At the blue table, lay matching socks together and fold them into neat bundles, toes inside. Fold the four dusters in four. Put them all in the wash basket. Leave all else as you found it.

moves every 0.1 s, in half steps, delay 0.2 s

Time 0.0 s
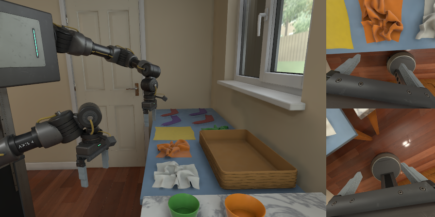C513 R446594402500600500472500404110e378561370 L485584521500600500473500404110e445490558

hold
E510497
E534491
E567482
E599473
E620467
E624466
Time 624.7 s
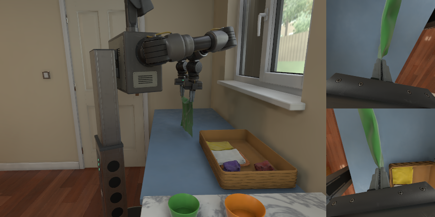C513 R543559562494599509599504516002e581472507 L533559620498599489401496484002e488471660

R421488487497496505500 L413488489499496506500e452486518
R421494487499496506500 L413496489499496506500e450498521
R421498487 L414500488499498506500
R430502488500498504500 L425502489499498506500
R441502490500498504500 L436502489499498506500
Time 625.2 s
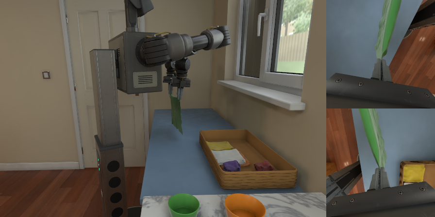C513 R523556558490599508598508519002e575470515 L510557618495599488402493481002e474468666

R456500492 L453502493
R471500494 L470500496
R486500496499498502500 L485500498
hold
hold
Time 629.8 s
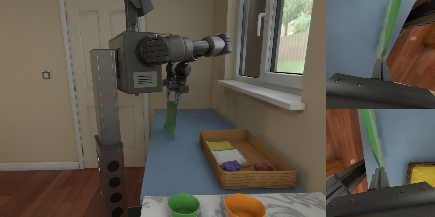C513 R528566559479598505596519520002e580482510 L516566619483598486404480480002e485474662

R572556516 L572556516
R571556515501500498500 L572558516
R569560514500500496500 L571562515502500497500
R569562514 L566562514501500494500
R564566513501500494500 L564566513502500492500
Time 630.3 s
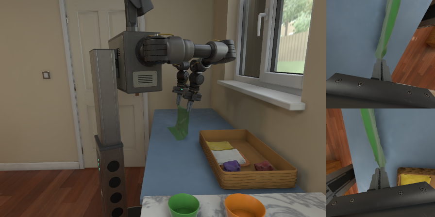C513 R549582564479598506596520520002e582490506 L537582624482597486404480480002e500484654

R563564512502500492500 L563566515502500492500
R555560513503500490500 L558560512503500490500
R548550510502500489500 L548550510503498490500
R535538507502500489500 L535538507503498490500
R520524505 L522526506502500492500
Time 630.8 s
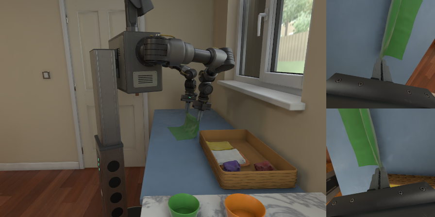C513 R564597567484598507597515520002e580500508 L551597626488598487403485480002e509495645

R511512502502500497500 L510512503
R503504499501500498500
hold
hold
R500498500
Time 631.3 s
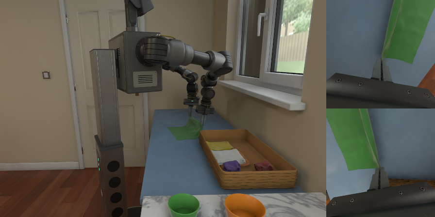C513 R568602567488599508597510520002e580502509 L555602627492599488403490479002e510498644

hold
hold
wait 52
R489500498 L489500498e494492506
R478502498501500498500 L479502496
R465502495e500498504 L468502495499500497500
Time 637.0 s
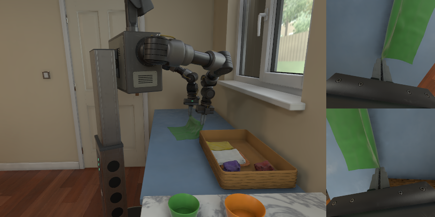C513 R568602568488599508597510520002e580502509 L555602627492599488403490479002e510497644

R459504494499500497500 L459504494
R450508493498500503500 L450508493498500503500
R446512493497500510500 L447514491498500511500
R447518491497500517500 L448520489497500517500
R448522489496500521500 L448522489496500521500
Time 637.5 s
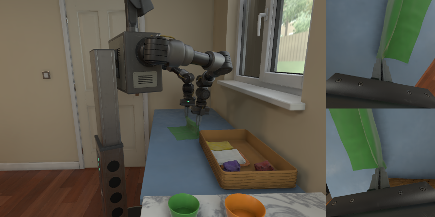C513 R558603566487599507597511520002e579504510 L545603626491599488403489480002e504498650

R450526490496500526500 L447526491494500525500
R449528492495500527500 L449528492495500527500
R448530494494500529500 L449530492494500529500
R451532496494500529500 L450530493494500529500
R455532494494500525500 L453530493494500525500
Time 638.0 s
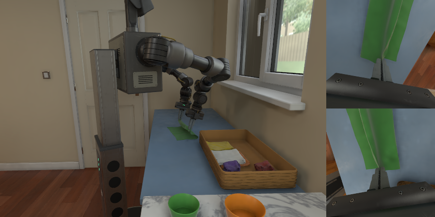C513 R544609564467594504593532519002e576513510 L531610624471594484407468480002e507504646

R459532491497500517500 L459532491496500518500
R469532493498500511500 L469532493499500513500
R482532496 L482532496
R494526499501500503500 L494526499
R500518500e493504508 L502518501500500500500
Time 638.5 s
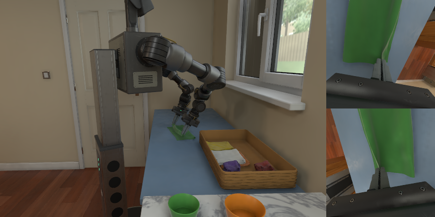C513 R534618563452588500586547518002e572523511 L521618622455587480414452482002e510513640

R503510499e498498508 L502510501
Re501498503
L500500500
hold
hold
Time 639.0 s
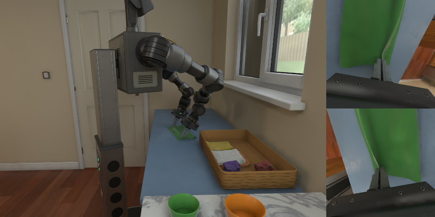C513 R534621562451587501586548518002e571523512 L521622622455587480414452482002e510515639

R500500500500500493500 L500502500501500494500
R502502501502500485500 L497502501502500485500
R500502500506500475500 L497502501504500474500
R500504500507500469500 L497502501507500469500
R500502500506500466500 L498502499506500466500
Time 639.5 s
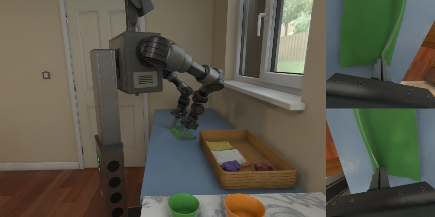C513 R534622563460592502590539519002e572522511 L521622622464591482410461481002e505513645

R503502499507500465500 L497502498506500466500
R504502500507500465500 L498502499507500465500
R504502500506500466500 L498502499506500466500
R502500501505500473500 L498502499505500473500
R500500500504500482500 L498500499504500482500
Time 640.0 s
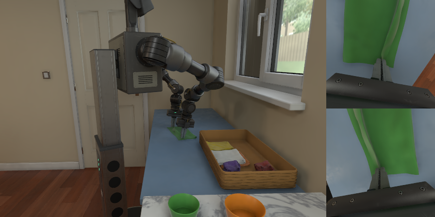C513 R535622563492599509598506520002e571520514 L520623622495599489402493480002e490512657

R500500500 L500500500502500489500
hold
L503500499
hold
hold
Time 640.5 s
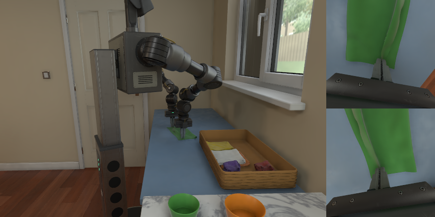C513 R535622563497599510598500520002e569520516 L521623622502599490402499480002e485512660

hold
hold
R501502498 L500502500
R500504500 L500504500
hold
hold
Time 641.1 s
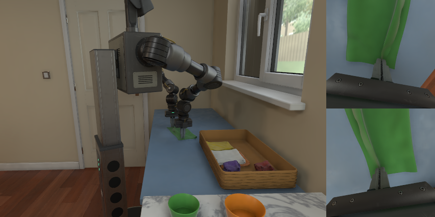C513 R535623563497599510598501520002e569521516 L521623622501599490402499480002e485512659

R501500498499500497500
hold
hold
R500500500500500500536 L498500499500500500536
R496500500 L494500499
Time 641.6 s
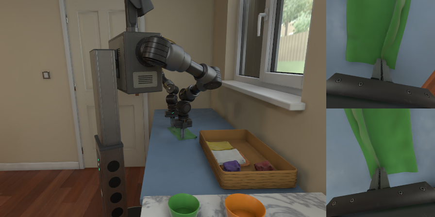C513 R535623563498600510598500520002e569521516 L521623622502599490402499480002e485512659

R491500499 L492500498
R489500498 L490500497
R489500498 L490500497
R489500495 L488500497
R489500495 L488500497
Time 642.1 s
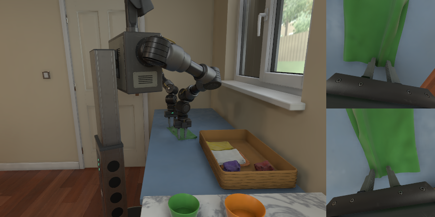C513 R533623563498600510598500520038e568521516 L519623622502599490402499480038e484513660

R489500498 L489502498
R489502498 L491502499
L494502499
hold
L498500499500500500497
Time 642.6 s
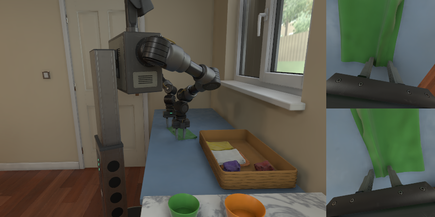C513 R530623562498600510598500520038e567522517 L516624621502599490402500480038e483513661

L498500499500500500490
L500502500500500500490
L500502500500500500509
hold
hold
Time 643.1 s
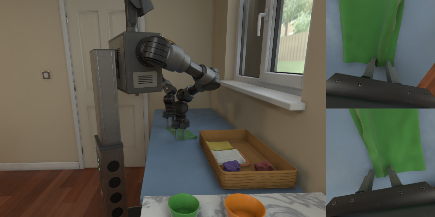C513 R530623562498600510598500520038e567522517 L516624621502599490402500480030e482513661

R500500500
hold
R500496500 L502498501
R498484499 L502486501
R498470499 L504468500
R498452499 L507450500
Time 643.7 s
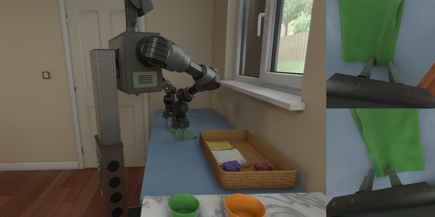C513 R530622562498600510598500520038e568521517 L516623621502599490402500480038e482512661

R498442499 L504440500
R497450498 L504448500
R498464499 L504462500
R500482500499498502500 L503482499
R500494500
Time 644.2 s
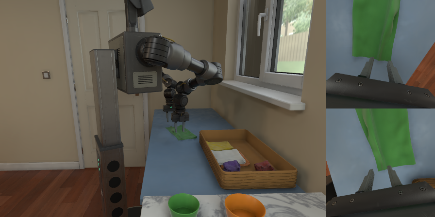C513 R530610562499600510598499520038e571514517 L517610621502599490402500480038e481505663

hold
hold
B500500501
B500500509
B500500525
L496500502 B500500542
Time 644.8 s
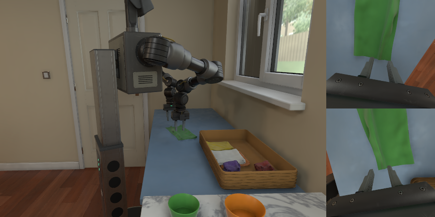C513 R529609562497600509598500522038e571513518 L517609622502599490402500479038e480504664

L495500504500498500500 B500500555
L495500504 B500500564
R496498502 B500500567
B500500566
B500500558
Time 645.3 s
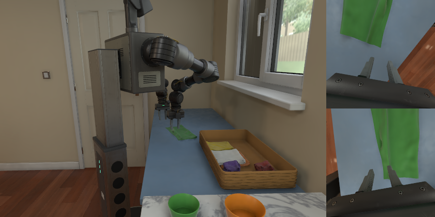C513 R519609575496600509592500539038e567513542 L496610631504600491408500461038e448504666

B500500546
B500500531
R503500497 B500500514
Re503494500 L506498498
hold
